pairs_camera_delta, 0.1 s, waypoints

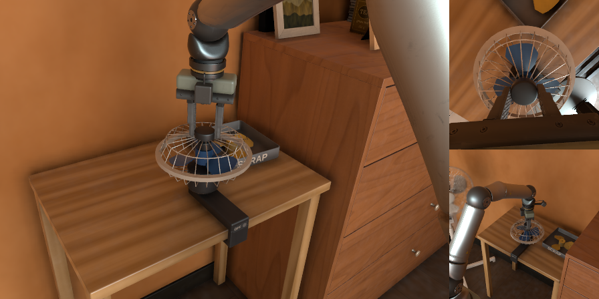R -41 -40 786, -6 86 50, 99 11 -8, 42. Camera 521, 6 -87 -49

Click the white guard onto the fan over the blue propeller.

position x=+1 y=+0 z=+0 rotation rx=-0.7 ry=+0.3 rz=+0.2 grip=+21
